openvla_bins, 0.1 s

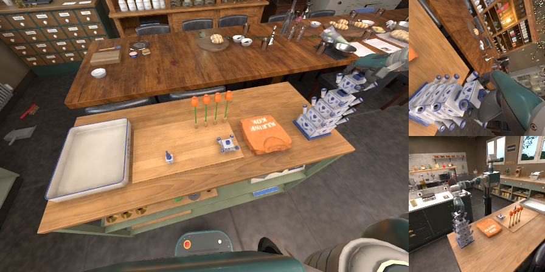R 587 -212 578, 32 39 86, -29 -83 48, 54, tips 15 12 124, 24 81 125, 6 81 125, -10 43 56, -22 42 51. Base. Camera 642, 0 -59 -81

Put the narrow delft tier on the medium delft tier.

128 129 130 128 129 128 104 128 128 128 128 128 128 128 128 128 128 128 128 128 128 128 128 128 128
